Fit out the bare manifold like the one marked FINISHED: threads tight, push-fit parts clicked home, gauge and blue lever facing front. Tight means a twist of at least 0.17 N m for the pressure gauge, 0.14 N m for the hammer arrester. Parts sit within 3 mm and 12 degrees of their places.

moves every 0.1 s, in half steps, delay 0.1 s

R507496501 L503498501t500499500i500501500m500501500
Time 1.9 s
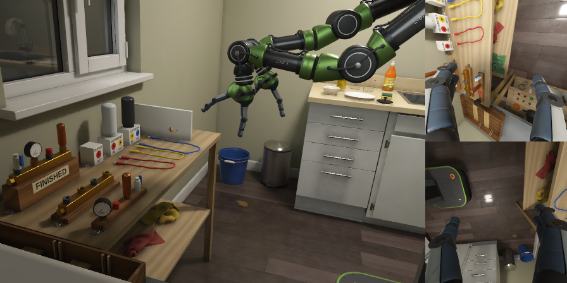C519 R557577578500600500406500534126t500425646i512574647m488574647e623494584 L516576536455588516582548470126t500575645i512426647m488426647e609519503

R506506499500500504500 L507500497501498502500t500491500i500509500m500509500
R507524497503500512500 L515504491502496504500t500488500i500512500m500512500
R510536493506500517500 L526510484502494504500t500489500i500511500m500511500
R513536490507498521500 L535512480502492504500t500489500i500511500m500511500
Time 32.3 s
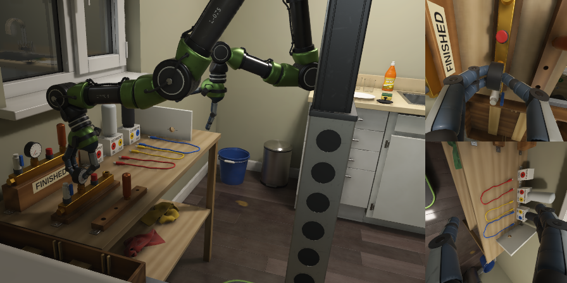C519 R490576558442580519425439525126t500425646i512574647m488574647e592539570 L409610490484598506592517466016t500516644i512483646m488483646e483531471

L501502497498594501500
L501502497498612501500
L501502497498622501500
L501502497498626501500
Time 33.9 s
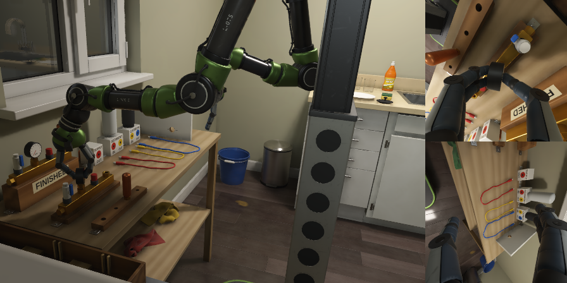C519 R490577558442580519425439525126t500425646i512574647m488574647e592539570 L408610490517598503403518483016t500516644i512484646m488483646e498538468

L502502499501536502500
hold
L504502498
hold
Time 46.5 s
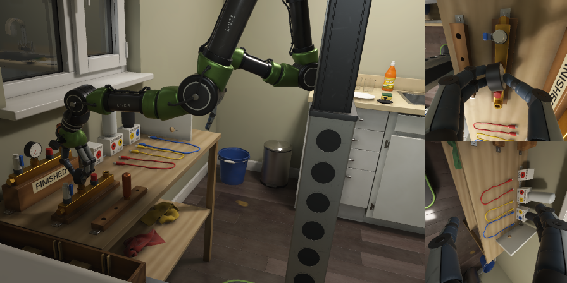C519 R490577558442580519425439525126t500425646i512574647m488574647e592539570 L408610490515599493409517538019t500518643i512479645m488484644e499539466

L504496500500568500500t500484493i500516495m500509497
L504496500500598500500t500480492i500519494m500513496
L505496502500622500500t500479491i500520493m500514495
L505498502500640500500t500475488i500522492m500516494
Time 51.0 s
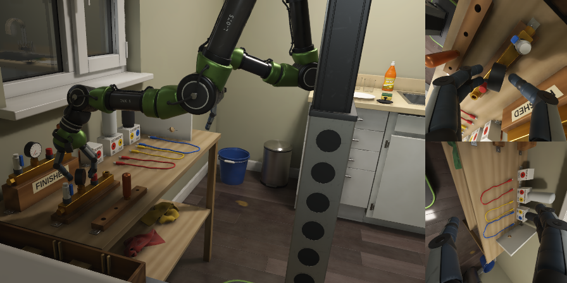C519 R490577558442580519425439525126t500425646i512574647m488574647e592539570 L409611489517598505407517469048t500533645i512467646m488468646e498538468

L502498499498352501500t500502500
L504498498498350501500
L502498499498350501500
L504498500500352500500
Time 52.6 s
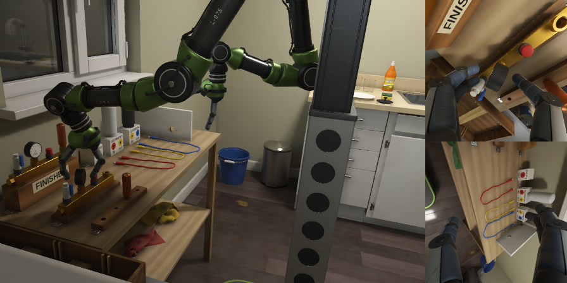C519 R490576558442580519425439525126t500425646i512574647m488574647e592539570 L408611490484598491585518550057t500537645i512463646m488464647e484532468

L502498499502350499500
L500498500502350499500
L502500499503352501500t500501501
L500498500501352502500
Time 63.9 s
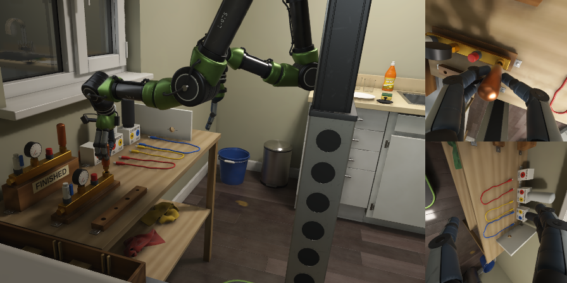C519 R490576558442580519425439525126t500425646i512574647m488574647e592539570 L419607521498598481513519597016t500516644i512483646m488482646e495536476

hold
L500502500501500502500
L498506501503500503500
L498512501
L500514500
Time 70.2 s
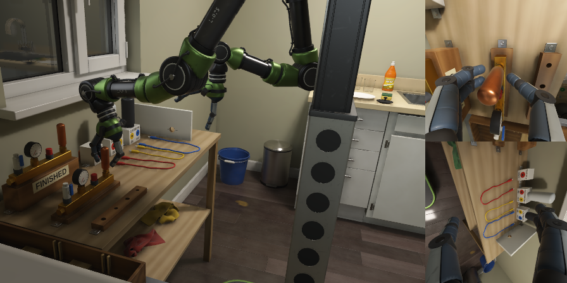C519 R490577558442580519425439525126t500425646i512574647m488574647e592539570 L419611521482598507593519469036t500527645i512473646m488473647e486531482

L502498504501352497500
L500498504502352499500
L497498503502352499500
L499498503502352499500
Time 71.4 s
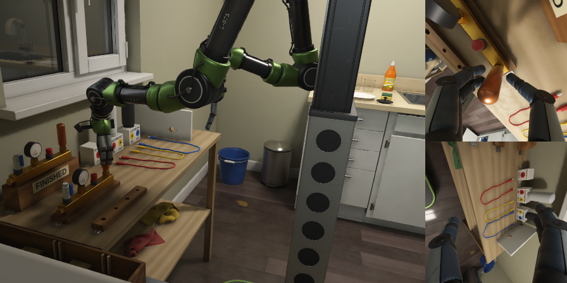C519 R490576558442580519425439525126t500425646i512574647m488574647e592539570 L418611521510598485444518581033t500525645i512475646m488476647e497537475

L498498501501442502500t500492498i500506499m500507498
Lt500483492i500512495m500515493
Lt500475486i500519491m500524489
L501496502500500500500t500475486i500520491m500524489
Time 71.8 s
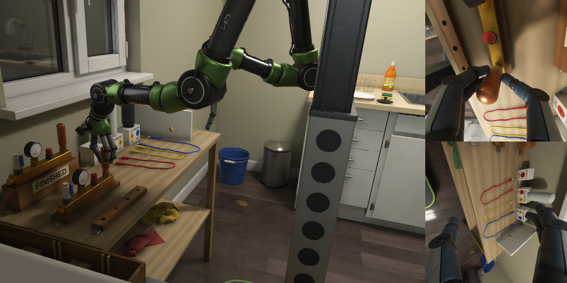C519 R490577558442580519425439525126t500425646i512574647m488574647e592539570 L418611521514598489421517558017t500516644i512482646m488481646e499537475

L501496502500512500500t500478488i500519492m500523490
L503494501500526500500t500483492i500515494m500520492
L503494503501554502500t500479489i500519492m500523490
L506494504500580500500t500476486i500521490m500526488
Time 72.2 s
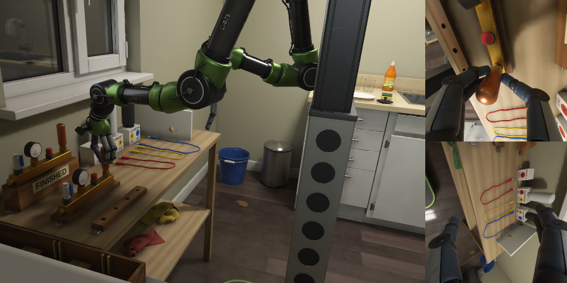C519 R490576558442580519425439525126t500425646i512574647m488574647e592539570 L418611521513598488426518565017t500516643i512482645m488481646e498537475

L506496504500608500500t500480490i500517493m500521491
L506496504500628500500t500482491i500515494m500519492
L508496503500640500500
L510496502501644502500
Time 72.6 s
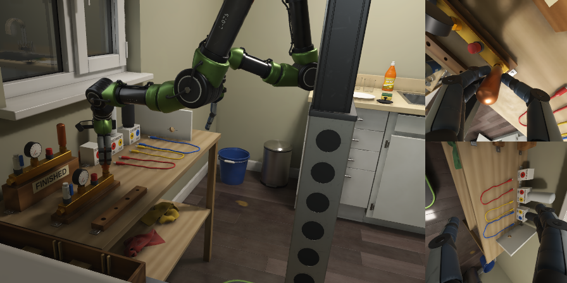C519 R490577558442580519425439525126t500425646i512574647m488574647e592539570 L418611521504598482475518595017t500516643i512483645m488482646e497537475

L509496500502646499500t500478489i500518493m500522491
L508496498502646499500t500475487i500520491m500525489
L507496497501646497500t500472484i500523489m500527487
L507496497500646500500
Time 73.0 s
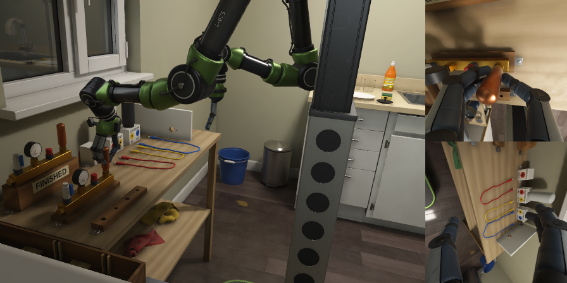C519 R490577558442580519425439525126t500425646i512574647m488574647e592539570 L419611521489598485553518583016t500516643i512483645m488482646e492535477

L506494495500646500500
L506494493500646500500
L503494492499646498500
L503496492497646499500
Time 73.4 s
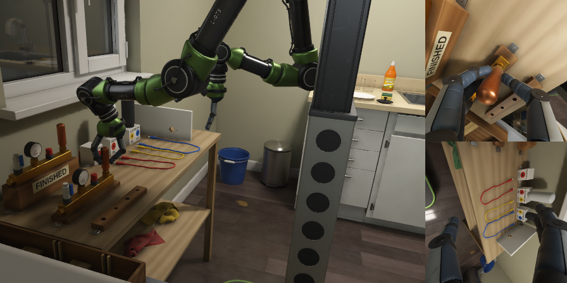C519 R490577558442580519425439525126t500425646i512574647m488574647e592539570 L420611521482598498597518517016t500516643i512484645m488482646e488532480

L500496491498646501500
L498494492498646501500
L497494493498646501500
L497496493498646501500
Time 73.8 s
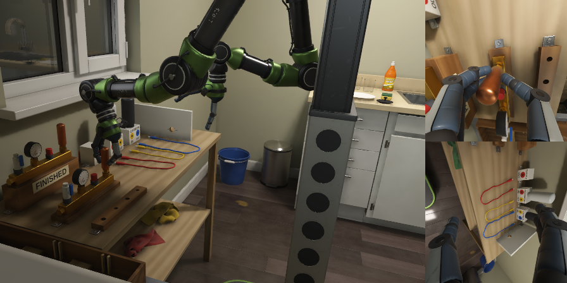C519 R490577558442580519425439525126t500425646i512574647m488574647e592539570 L420611520486598512578518440016t500516643i512484645m488482646e486531482

L495496494498646501500
L494496496498646501500
L492494497498646501500
L493496499499646503500
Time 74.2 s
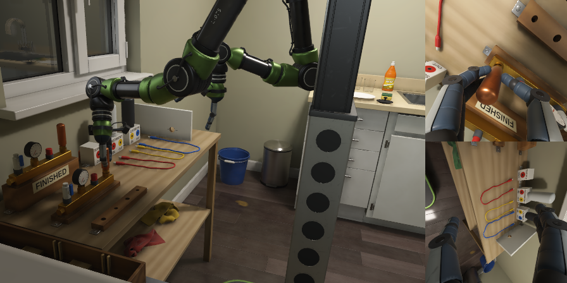C519 R490576558442580519425439525126t500425646i512574647m488574647e592539570 L419612519499598518509518402016t500516643i512484645m488482646e489532483

L494496501499646503500
L495496503499646503500
L493494503499646503500
L495496504501646502500
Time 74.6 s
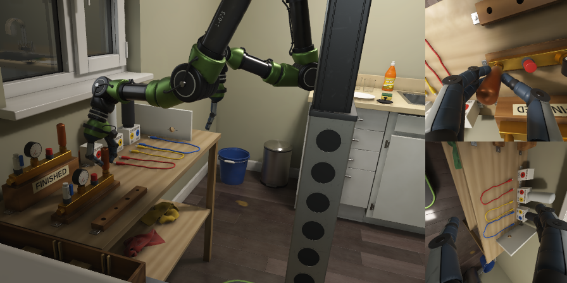C519 R490577558442580519425439525126t500425646i512574647m488574647e592539570 L418612519513598512434518427016t500516643i512483645m488482646e494535481

L496496506501646502500
L497496508501642502500
L499494507501628502500
L499494507501604502500
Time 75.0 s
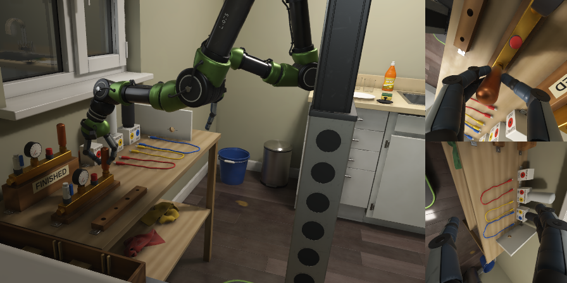C519 R490576558442580519425439525126t500425646i512574647m488574647e592539570 L418612520518598499402518499016t500516643i512483645m488482646e498537477

L500494504501568502500
L499494503501536502500t500476488i500520491m500525488
Lt500473485i500523489m500527486
hold
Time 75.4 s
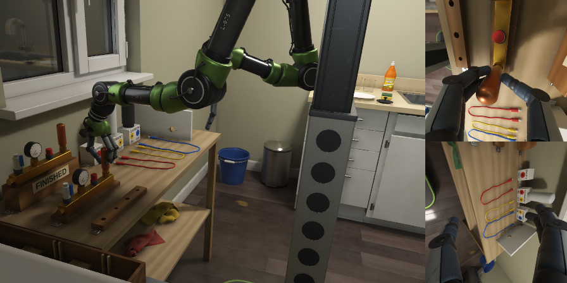C519 R490576558442580519425439525126t500425646i512574647m488574647e592539570 L418612520516598493408517536016t500516643i512483645m488482646e499537476

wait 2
Lt500486494i500512495m500515494
L500494500500496500500t500501500i500501500m500501500
L500494500500486500500t500502500i500499500m500499500
L500496500500472500500t500503500i500498500m500498500
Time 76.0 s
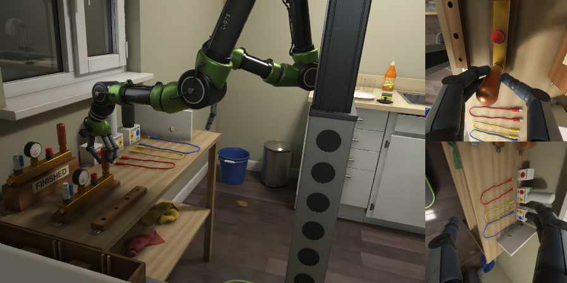C519 R490576558442580519425439525126t500425646i512574647m488574647e592539570 L418612520516599493409517537018t500516643i512482645m488481646e499537476

L501496497500446500500t500503500i500497500m500498500
L503498497500420500500t500505501i500496500m500496500
L506498493499390498500t500506501i500495500m500495499
L506500493499370498500t500506502i500495501
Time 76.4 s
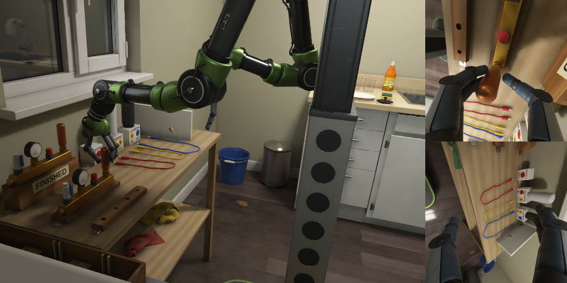C519 R490577558442580519425439525126t500425646i512574647m488574647e592539570 L417611520517599497402517514026t500520643i512478646m488477647e499537476

L507500490500358500500t500505502m500498500
L505500491498354501500i500499500
L506498493498352501500
L506498495498352501500t500501500
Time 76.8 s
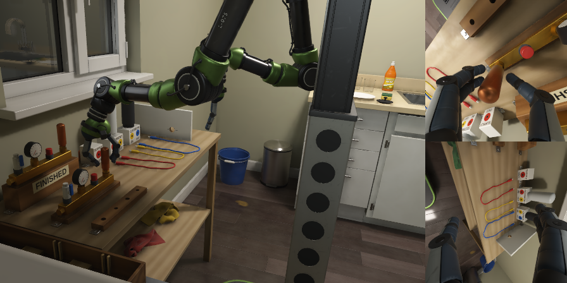C519 R490577559442580519425439525126t500425646i512574647m488574647e592539570 L418611520515598510420518443036t500526645i512473647m488473646e496536479

L506498495498352501500
L507498497500352500500
L508498498500352500500
L509498500499352498500
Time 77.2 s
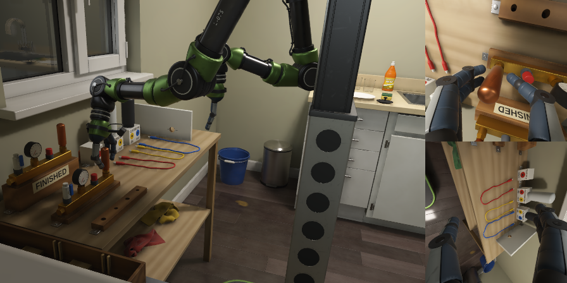C519 R490577558442580519425439525126t500425646i512574647m488574647e592539570 L419611520502598518489518402036t500527646i512474646m488473647e491533482

L507498501499354498500
L507498501499354498500
L505498502499354498500
L504498505501352497500
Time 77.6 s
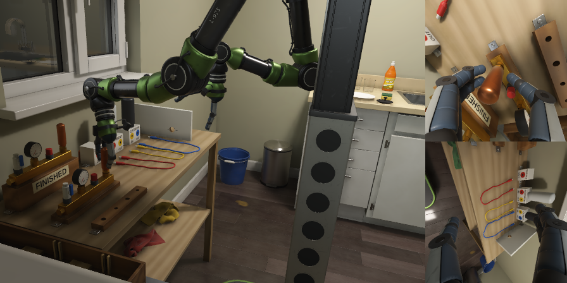C519 R490577558442580519425439525126t500425646i512574647m488574647e592539570 L419611520488598514565519426036t500527646i512474646m488473647e487531483

L503498505502352499500
L503498505502352499500
L502498504502352499500
L500498504502352499500
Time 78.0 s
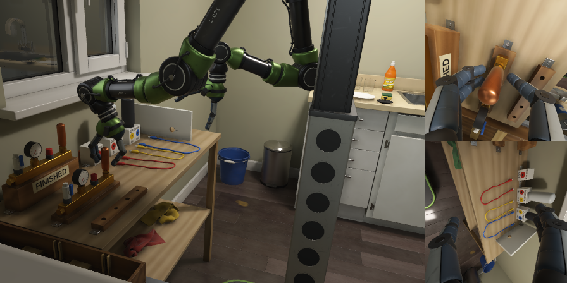C519 R490577558442580519425439525126t500425646i512574647m488574647e592539570 L419611521481598501598519499036t500527646i512474646m488473647e486531481

L500498504502352499500
L499498503502354499500
L496498502502354499500
L496498502502354499500
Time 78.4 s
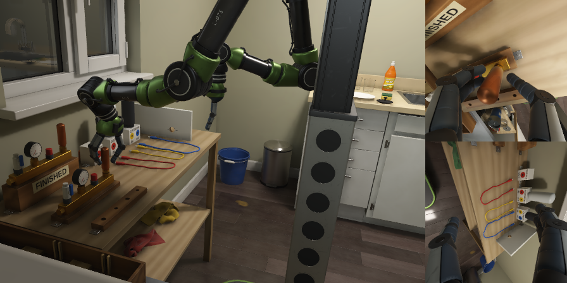C519 R490577558442580519425439525126t500425646i512574647m488574647e592539570 L419611521487598487566519572036t500527646i512474646m488473647e490534478

L496498500503352501500
L497498499503352501500
L497498497503352501500
L497498497503358501500t500496500i500503500m500504500
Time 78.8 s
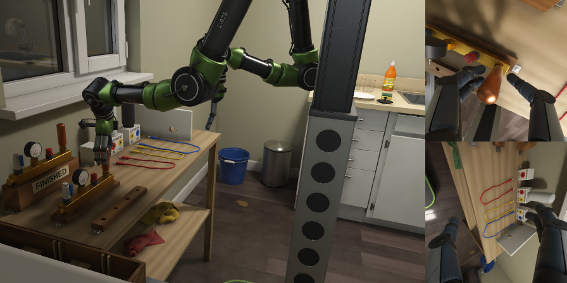C519 R490577558442580519425439525126t500425646i512574647m488574647e592539570 L418611521501598482491518598036t500527646i512474646m488473647e495536476

L497498499503378501500t500489500i500511500m500512500
L500498500501404502500t500491498i500506499m500507499
L500498500501440502500t500498500i500501500m500502500
Lt500497500i500504500
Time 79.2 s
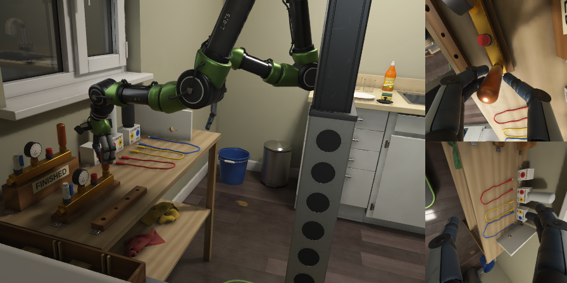C519 R490577558442580519425439525126t500425646i512574647m488574647e592539570 L418611521513598487428518567022t500519645i512481646m488480647e498537475

Lt500488496i500509498m500511497
L502498499500502500500t500475488i500520493m500522492
L503498501500514500500t500472484i500523490m500526489
L503498501500528500500t500478489i500518492m500520492
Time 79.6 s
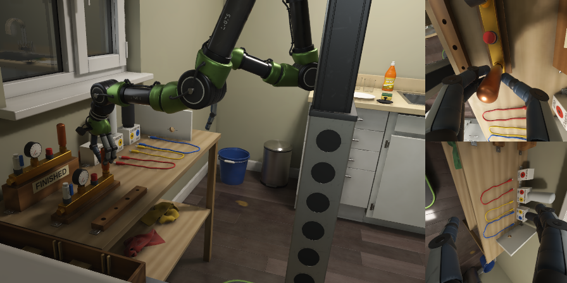C519 R490577558442580519425439525126t500425646i512574647m488574647e592539570 L418611521513599489420517558017t500516644i512482646m488481646e499538475

L503498503500554500500t500480491i500517493m500519493
L505498502500580500500t500481491
L506498504500608500500
L508498503500626500500t500481492
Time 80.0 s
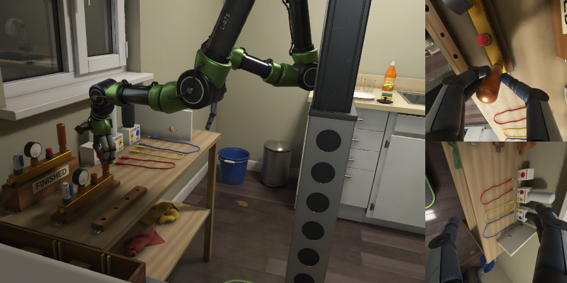C519 R490577558442580519425439525126t500425646i512574647m488574647e592539570 L418611521510598486437518576017t500516644i512482646m488481646e498537475

L508498503500638500500t500480491
L509498500500644500500t500481492i500516494m500518494
L509498500502646499500t500479490i500518493m500520493
L508498498502646499500t500476488i500520492m500522491
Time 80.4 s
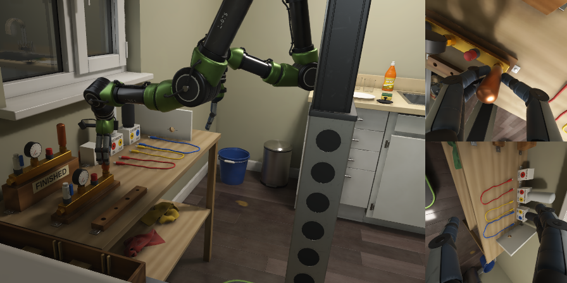C519 R490577558442580519425439525126t500425646i512574647m488574647e592539570 L418611521498598482505519598017t500516644i512483646m488481646e495536476

L507498497502646499500t500474486i500522490m500524489
L506498495500646500500t500475487i500522491m500523490
L506498495500646500500i500521491
L504498494499646498500
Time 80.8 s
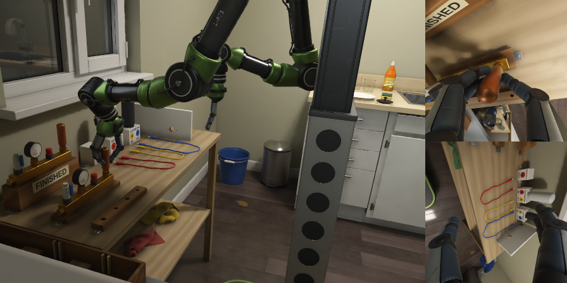C519 R490577558442580519425439525126t500425646i512574647m488574647e592539570 L419611521485598489576518563016t500516644i512483646m488482646e490533478

L503498492499646498500
L501498493497646499500
L500498491498646501500
L498498492498646501500
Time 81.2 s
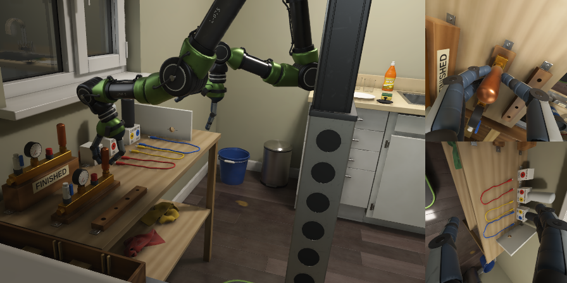C519 R490577558442580519425439525126t500425646i512574647m488574647e592539570 L420611520482598504597518487016t500516644i512483646m488482646e486531481

L497498493498646501500
L495498494498646501500
L494498496498646501500
L494498496498646501500
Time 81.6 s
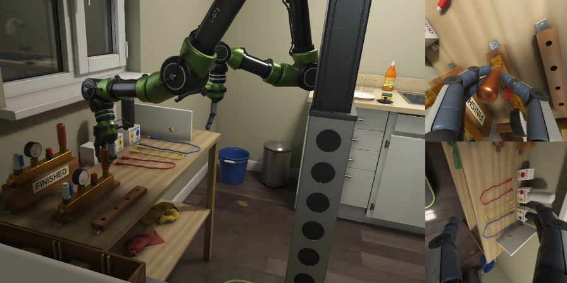C519 R490577558442580519425439525126t500425646i512574647m488574647e592539570 L419611519491598515557518420016t500516644i512483646m488482646e487531483

L493498499499648503500
L493498499499648503500
L494498501499648503500
L495498503499646503500
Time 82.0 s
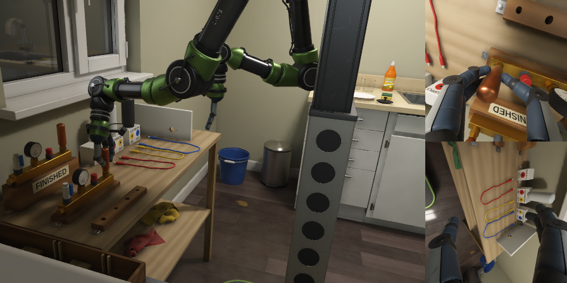C519 R490577558442580519425439525126t500425646i512574647m488574647e592539570 L419611519505598517479518404016t500516644i512483646m488482646e491533482

L495498504499646503500
L496498506501646502500
L496498506501646502500
L499498507501642502500
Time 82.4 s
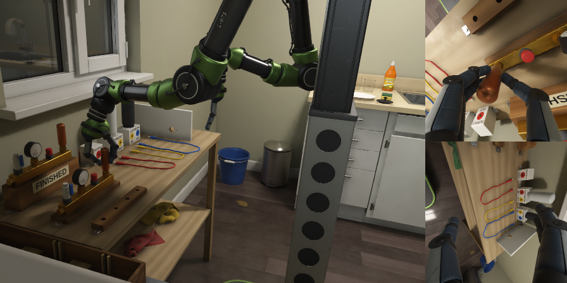C519 R490577558442580519425439525126t500425646i512574647m488574647e592539570 L418611519516598508415518451016t500516644i512483646m488482646e496536479

L499498507501628502500
L501498506501606502500
L500498504501568502500t500478490i500519492m500521491
L501498502501536502500t500484494i500515495m500516494
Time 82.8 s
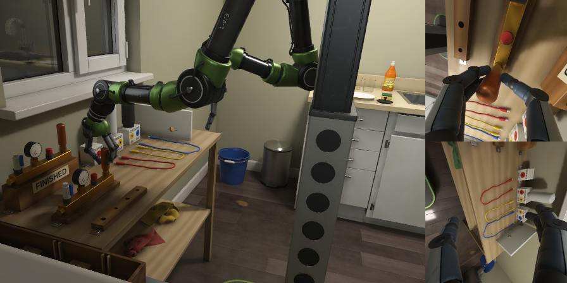C519 R490576558442580519425439525126t500425646i512574647m488574647e592539570 L418612520517598495404518522016t500516644i512483646m488482646e498537477

Lt500483493i500516494m500518493
Lt500480491i500518493m500520492
Lt500477489i500520491m500521491
Lt500476488i500521491m500522490
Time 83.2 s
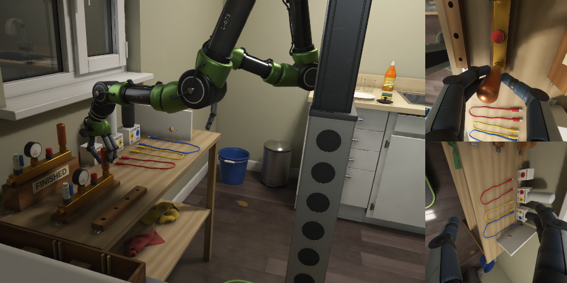C519 R490576558442580519425439525126t500425646i512574647m488574647e592539570 L418611520515599493409517537017t500516644i512483646m488482646e499537476

Lt500488495i500511496m500512496
L500498500500498500500t500501500i500500501m500501500
L500498500500492500500t500502500i500498500m500499500
L500498500500482500500t500503500i500498500m500498500
L501500497500460500500t500503500i500497499m500497499
L502498495500434500500t500507501i500494500m500494500
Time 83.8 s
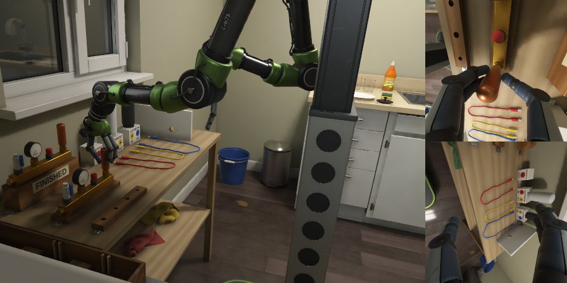C519 R490576558442580519425439525126t500425646i512574647m488574647e591539570 L417611521516599493407517534021t500518644i512480647m488479647e499537476

L504498494500404500500t500507501i500493500m500494500
L504498494500382500500t500506501m500496500
L504498494500366500500i500498500m500499500
L504498494500358500500t500502500
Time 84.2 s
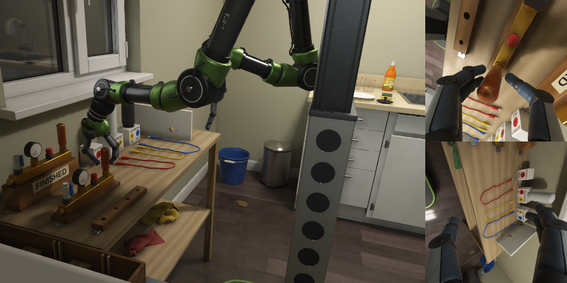C519 R490577558442580519425439525126t500425646i512574647m488574647e592539570 L418611520518598501402518489034t500525645i512474646m488473647e498537477

L504498494499356503500
L504498494498354501500t500501500
L506500495498356501500
L507498497500356500500
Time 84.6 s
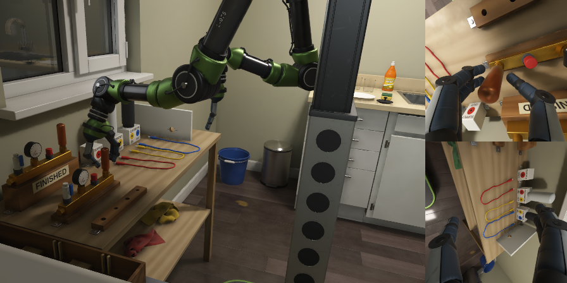C519 R490577558442580519425439525126t500425646i512574647m488574647e592539570 L418612519511598514440518422036t500527645i512473646m488473647e494535480

L508498498500356500500
L509498500500356500500
L507498501499356498500
L507498501499356498500
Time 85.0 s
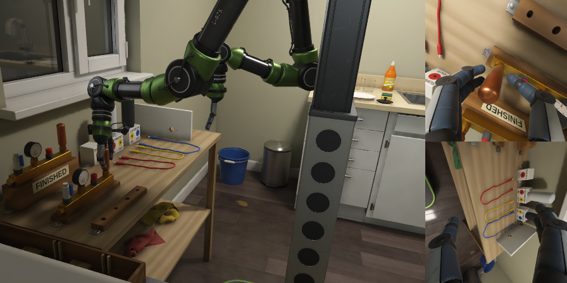C519 R490577558442580519425439525126t500425646i512574647m488574647e592539570 L419612520497598518517519403037t500527645i512473646m488473647e490532483

L505498502499356498500
L505498502499356498500
L503498503499368498500t500492500i500508500m500508500
L505498502501390497500t500497500i500502500m500503500
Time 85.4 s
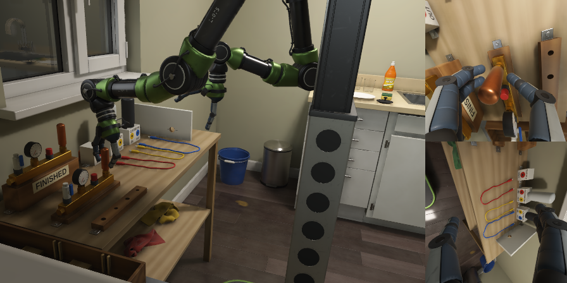C519 R490577558442580519425439525126t500425646i512574647m488574647e592539570 L419611520485598510582518446037t500527645i512473646m488473647e486530483

L503498503502422499500t500486495i500511497m500512497
Lt500496500i500505500m500505500
L502498499m500499500
Lt500502502i500499501m500501500
